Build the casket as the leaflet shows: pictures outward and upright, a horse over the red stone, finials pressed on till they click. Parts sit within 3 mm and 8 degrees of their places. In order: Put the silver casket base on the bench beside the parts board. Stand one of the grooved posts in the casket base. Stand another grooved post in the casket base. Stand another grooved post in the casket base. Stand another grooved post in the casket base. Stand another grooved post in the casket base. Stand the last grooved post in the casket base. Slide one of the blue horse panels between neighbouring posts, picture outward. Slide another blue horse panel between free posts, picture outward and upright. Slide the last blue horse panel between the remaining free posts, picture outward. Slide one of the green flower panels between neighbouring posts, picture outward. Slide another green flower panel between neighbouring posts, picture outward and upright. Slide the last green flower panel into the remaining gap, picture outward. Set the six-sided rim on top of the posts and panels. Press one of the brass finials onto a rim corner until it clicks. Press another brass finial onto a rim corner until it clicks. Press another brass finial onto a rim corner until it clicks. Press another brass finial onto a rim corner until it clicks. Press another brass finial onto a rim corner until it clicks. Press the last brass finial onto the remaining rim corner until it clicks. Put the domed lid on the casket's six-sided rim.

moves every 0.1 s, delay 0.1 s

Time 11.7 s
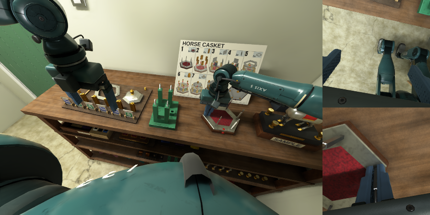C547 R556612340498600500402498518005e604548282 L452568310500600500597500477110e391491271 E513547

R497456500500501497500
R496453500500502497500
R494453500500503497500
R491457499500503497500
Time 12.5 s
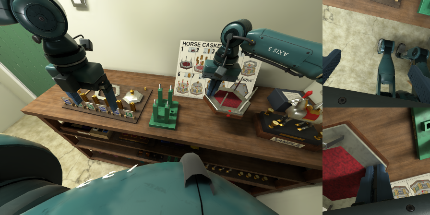C547 R549578340498600500404498527005e600533285 L452568310500600500597500477110e391491271 E513547

R484459499500506498500
R484460499500506498500e482475506
R485463499499505497500e482478505
R487468499499505497500e482481505
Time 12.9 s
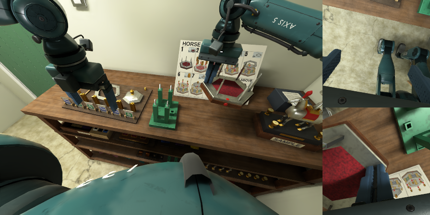C547 R542563340498600500407498536005e594525287 L452568310500600500597500477110e392491271 E513547

R490475499e487482501
R494481499500503498500e490484500
R497488499e493489500
Re495495501
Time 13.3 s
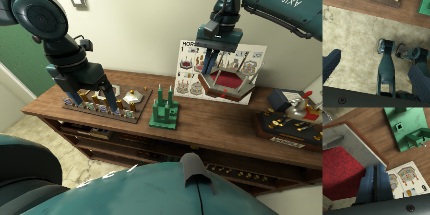C547 R539557340497600501408497540005e591520287 L452568310500600500597500477110e392491271 E513547

hold
R501496498498500496500
R501496498
R500496499498500496500
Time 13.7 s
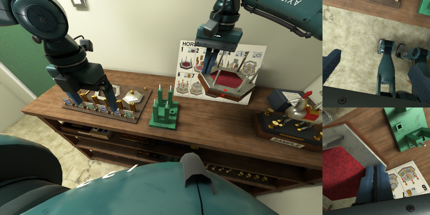C547 R539557340498600500408499540005e590520287 L452569310500600500597500477110e392491271 E513547

hold
hold
R501495498499500496500
hold
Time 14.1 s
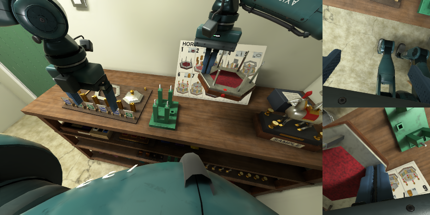C547 R539557340499600500408500540005e590520287 L452569310500600500597500477110e392491271 E513547

R500496499
B500502500
B500504501
B500507501
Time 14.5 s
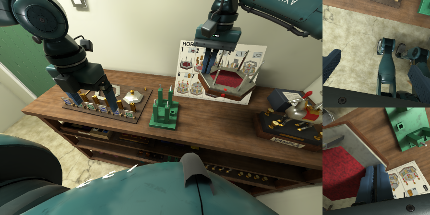C547 R539557341500600500408500540005e590520287 L452569310500600500597500477110e392491271 E513547

B500509502
B501511502
B501513502
B500516502
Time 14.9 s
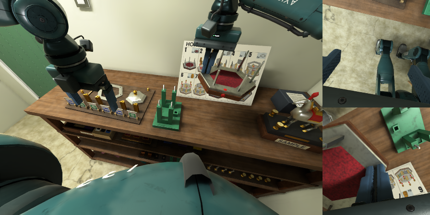C547 R539557340500600500408500540005e590520288 L452569310500600500597500477110e392491271 E513547

B500518503
B501520504
B501522504
B501524504
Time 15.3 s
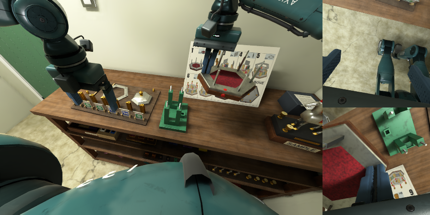C547 R539557340500600500408500540005e589520288 L452569310500600500597500477110e391491271 E513547

B500525504
B500527505
B501529505
B501531505
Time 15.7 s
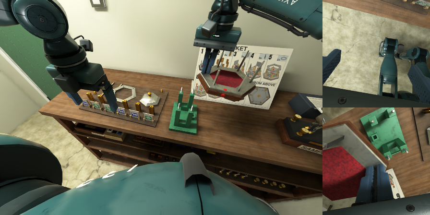C547 R539557341500600500408500540005e589520288 L452568310500600500597500477110e391491271 E513547

B501532505
B501534506
B501535506
B501536506
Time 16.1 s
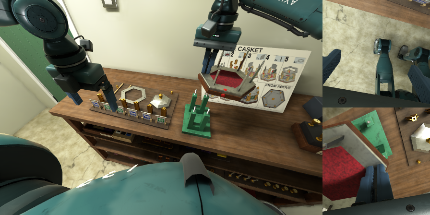C547 R539557341500600500408500540005e590520288 L452569310500600500597500477110e392491271 E513547

B501537506
B501538507
B501539507
B501540507
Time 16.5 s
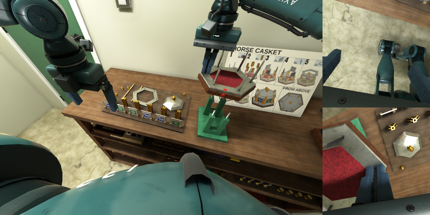C547 R539557341500600500408500540005e590520288 L452569310500600500597500477110e392491271 E513547

B501541507
B501541507
B501541507
B501542507
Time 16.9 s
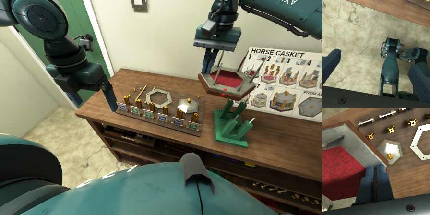C547 R539557340500600500408500540005e590520288 L452569310500600500597500477110e392491271 E513547

B501542507
B501542507
B501542507
B501542507
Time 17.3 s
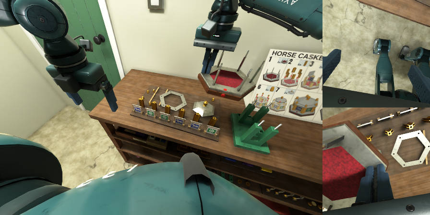C547 R539557341500600500408500540005e590520288 L452569310500600500597500477110e392491271 E513547

B501541507
B501541507
B501540507
B501539507
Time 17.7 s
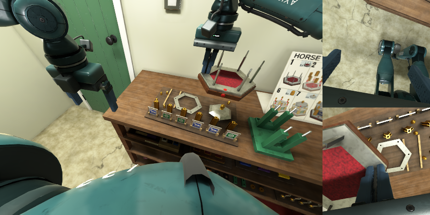C547 R539557340500600500408500540005e590520288 L452569310500600500597500477110e392491271 E513547

B501539507
B501538506
B501537506
B501535506
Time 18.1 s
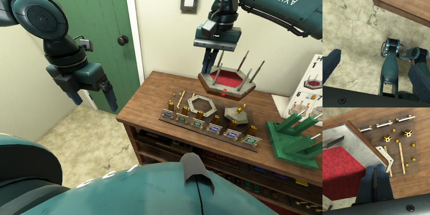C547 R539557340500600500408500540005e590520288 L453569310500600500597500477110e392491271 E513547

B501534506
B501533505
B501532505
B501530505
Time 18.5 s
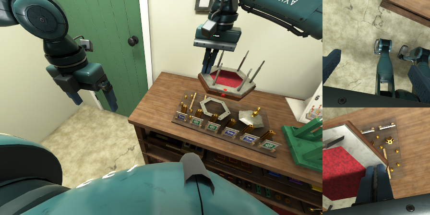C547 R539557340500600500408500540005e590520288 L452569310500600500597500477110e392491271 E513547

B500528505
B500526505
B501524504
B501522504
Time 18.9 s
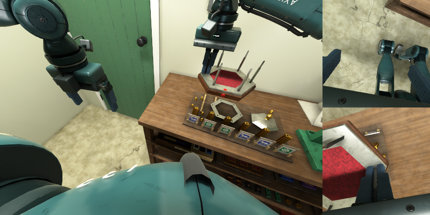C547 R539557341500600500408500540005e590520288 L453569310500600500597500477110e392491271 E513547

B501520503
B500518503
B500516503
B500514503
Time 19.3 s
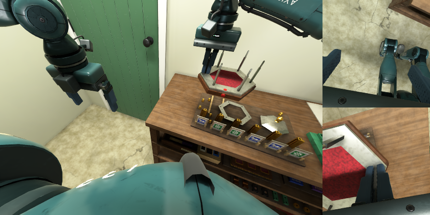C547 R539557341500600500408500540005e590520288 L453569310500600500597500477110e392491271 E513547

B501512502
B501510501
B500508501
B500505501
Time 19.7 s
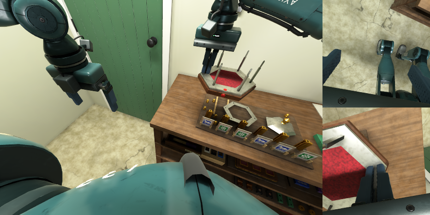C547 R539557340500600500408500540005e590520287 L452569310500600500597500477110e392491271 E513547

B500503501
hold
hold
hold
R500496499
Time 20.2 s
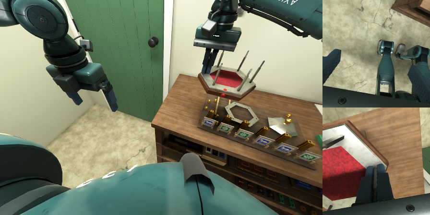C547 R539557341500600500408500540005e590520288 L452569310500600500597500477110e392491271 E513547

B504504500
B511511500
R499496500 B519519500
B525526500
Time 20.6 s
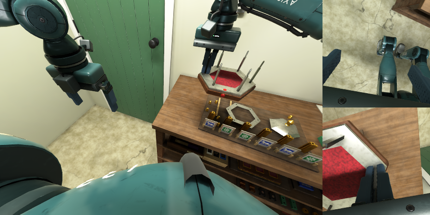C547 R539557341500600500408500540005e589520288 L452568310500600500597500477110e391491272 E513547

B529531500
B531532500
B530531500
B526526500
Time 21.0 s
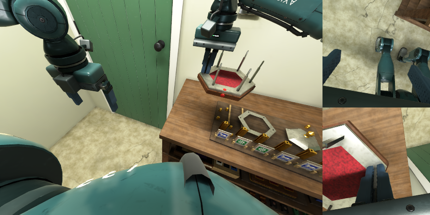C547 R538557341500600500408500540005e589520287 L453569310500600500597500477110e392491271 E513547

B519520500
B512512500
hold
hold
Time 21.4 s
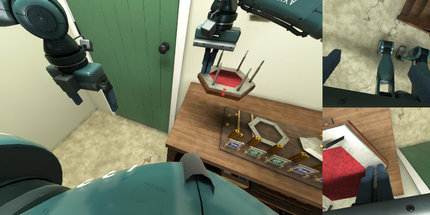C547 R539557341500600500408500540005e589520288 L453569310500600499597500477110e392491271 E513547

hold
hold
hold
hold
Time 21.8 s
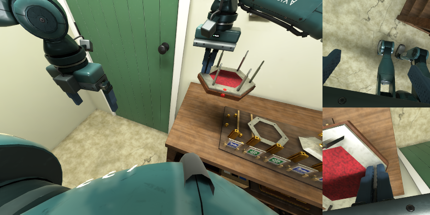C547 R539557341500600500408500540005e589520288 L453569310500600500597500477110e392491271 E513547

hold
R500496499 E496500
E477498
E445495
E411492
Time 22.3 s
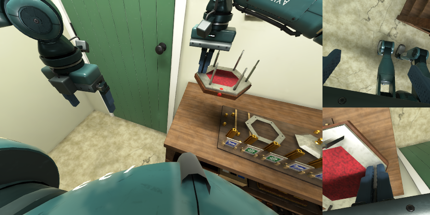C547 R529557343500600500405500533005e584520295 L446569306500600500599500485110e389491263 E508547

E386490
E377490
E387491
R501495499 E414493
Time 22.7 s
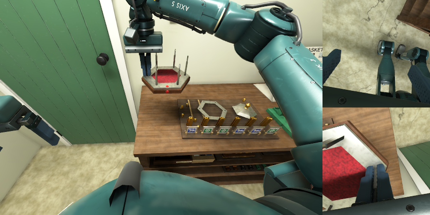C544 R473558343500600500401500485005e544521326 L417570271500600500595500533110e386492206 E481544

hold
hold
hold
hold
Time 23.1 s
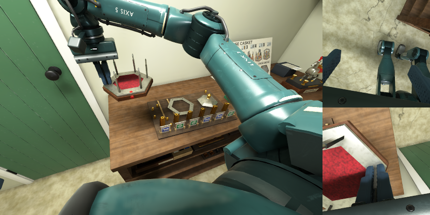C544 R453558337500600500405500468005e527521332 L411570256500600499587500548110e391492187 E471543

hold
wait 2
R500504498
R498512498
R496522497
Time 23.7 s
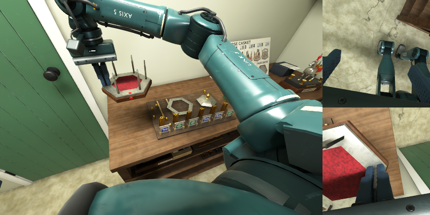C544 R452561336500600500405500468005e526523332 L411570256500600500587500549110e391492187 E471543

R495527497
R494531495
R494534495501500496500
R495536496
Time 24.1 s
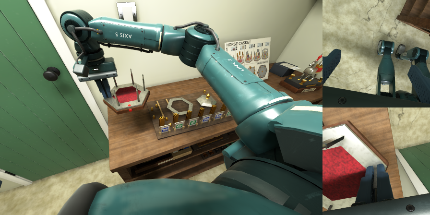C544 R450576335500600500405500468005e525530333 L411570256500600500587500549110e391492187 E471543

R496536497
R497535497
R497536497
R498536498
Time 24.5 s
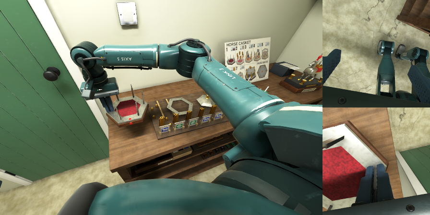C544 R447593334500600500405500468005e523538334 L411570256500600500587500549110e391492187 E471543

R499535498
R501531499
R501526499
R501519500
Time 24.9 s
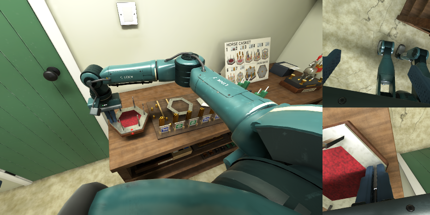C544 R447608333500600499405500468005e522546333 L411570256500600500587500549110e391492187 E471543

R501512499
R501504499
hold
hold
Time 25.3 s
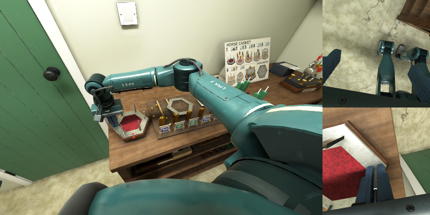C544 R447613333501600499405500468005e522548333 L411570256500600500587500549110e391492187 E471543

R501495500
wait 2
R502495499
hold
R502495500
hold
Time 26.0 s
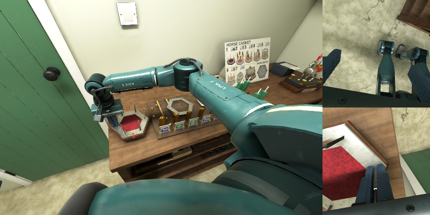C544 R447612333501600499405500468005e522548333 L411570256500600499587500549110e391492187 E471543

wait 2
R501497499
R500499498
R499500497
R498500497
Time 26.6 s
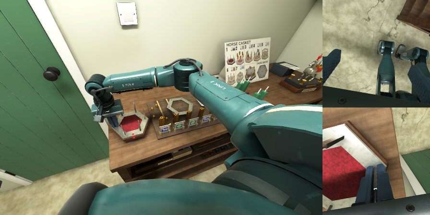C544 R447613333501600499405500468005e522549333 L411570256500600499587500549110e391492187 E471543

R499501498501499497500
R500501498
R500501499
R500500499
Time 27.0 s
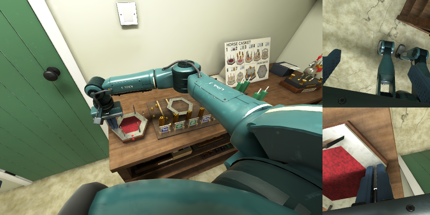C544 R446616332501600499406500467005e521550332 L411570256500600500587500549110e391492187 E471543

R501501499
R502500500
R502500500
R501500500
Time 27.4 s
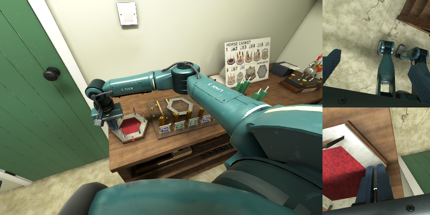C544 R446617332501600499406500467005e520551332 L411570256500600500587500549110e391492187 E471543

R501501500
R501502500
R500496500
hold
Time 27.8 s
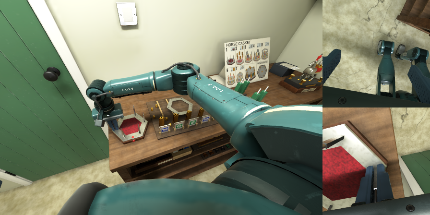C544 R446617332500600499406500467005e520551332 L410570256500600500587500549110e391492187 E471543

hold
R501496499
hold
hold
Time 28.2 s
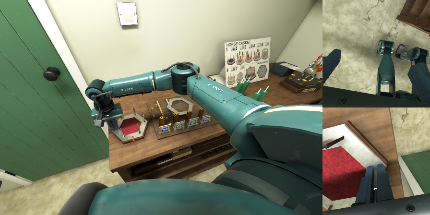C544 R446617332501600499406500467005e520551332 L411570256500600499587500549110e391492187 E471543

R502498500
R502499500
R502500500
R502500500501500496500
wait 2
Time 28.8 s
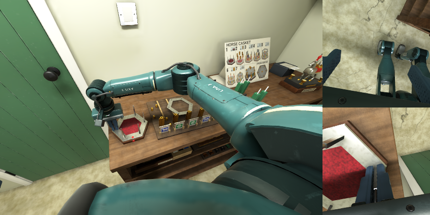C544 R446617332500600499406500467005e520551332 L411570256500600499587500549110e391492187 E471543

R500496500501500497500
hold
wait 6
R500496499501500497526
R501500499500500500500
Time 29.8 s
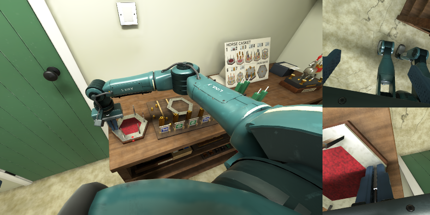C544 R446617332501600499406501467011e520551332 L410570256500600500587500549110e391492187 E471543

R501503499
hold
hold
R501495500
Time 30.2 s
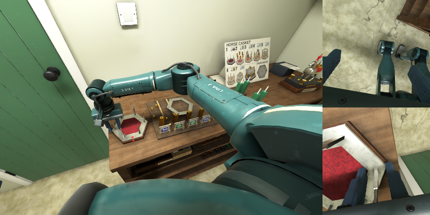C544 R446617332500600499406500467031e520551333 L411570256500600500587500549110e391492187 E471543

R502486500
R501474500
R500465500
R504463501500504500500
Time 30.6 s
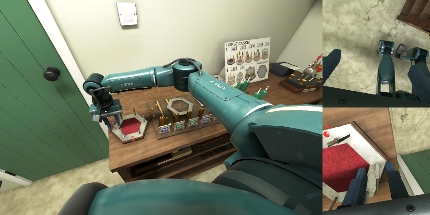C544 R446608332500600499406500467031e521546333 L411570256500600500587500549110e391492187 E471543

R511467502500510499500
R522476503500519499500
R533485505500528500500
R540494506500533500500
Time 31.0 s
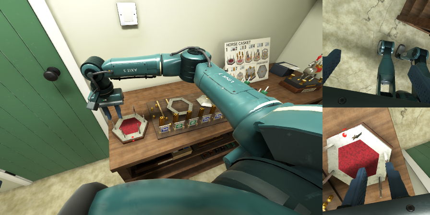C544 R455597334501600499400501492031e530541336 L411570256500600500587500549110e391492187 E471543

R541497506500535500500
R541499506500535499500
R541500506500535499500
R541501506501534499500
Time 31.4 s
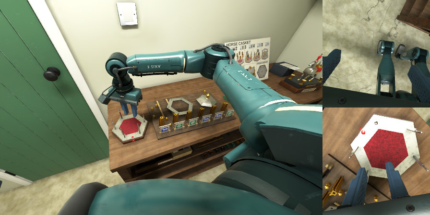C544 R472596336500600499409501542031e547540338 L411570256500600500587500549110e391492187 E471543

R541502506501535500500
R541503506500535500500
R541504506500535499500
R538506506500532499500e537500492
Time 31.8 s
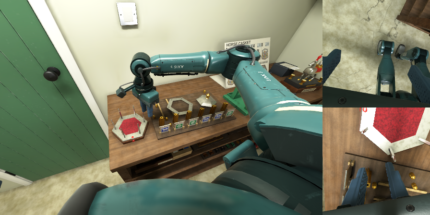C544 R489597339500600500441500581031e565541336 L410570256500600500587500549110e391492187 E471543

R534507505500528499500e530500492
R525509504500521500500e522502493
R516511502500514500500
R509509501500508499500
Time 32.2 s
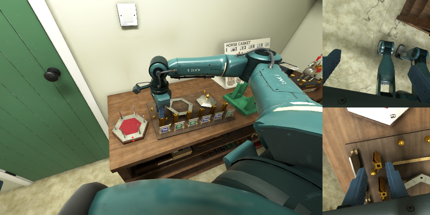C544 R501602340500600500471500596031e575542333 L410571256500600500587500549110e391492187 E471543

hold
hold
hold
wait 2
R499500501
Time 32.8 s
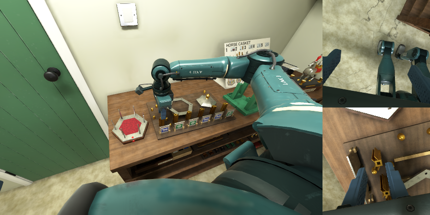C544 R501603340501600500473501596031e576543333 L411570256500600500587500549110e391492187 E471543

hold
hold
R500501500
R499505500500499501500
R499509500
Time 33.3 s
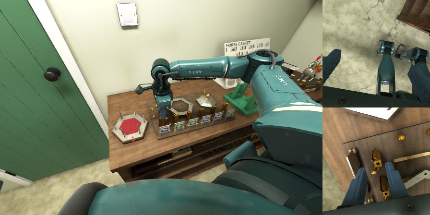C544 R501603341501600500472501596031e575543333 L411570256500600500587500549110e391492187 E471543

R500512500500499501500
R500512501
R500514501
R500516500
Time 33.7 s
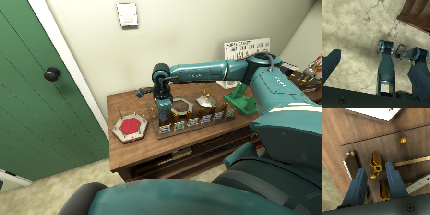C544 R501608341500600500471500596031e575545333 L411570256500600500587500549110e391492187 E471543

R500516500501500500500
R500514500
R500508500
hold
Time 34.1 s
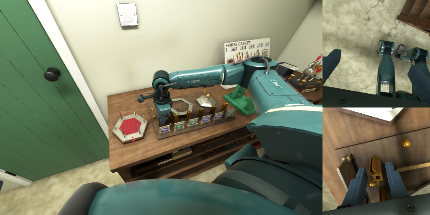C544 R501614341500600500471500596031e575547333 L411570256500600500587500549110e391492187 E471543

hold
R500500500500500500469
hold
hold
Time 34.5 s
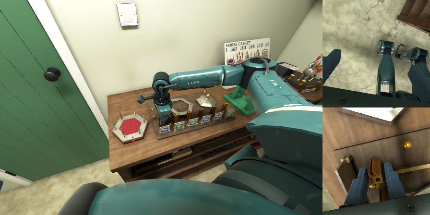C544 R501614341500600500471499596018e575547333 L411570256500600500587500549110e391492187 E471543

hold
hold
hold
R500491500
R499480500
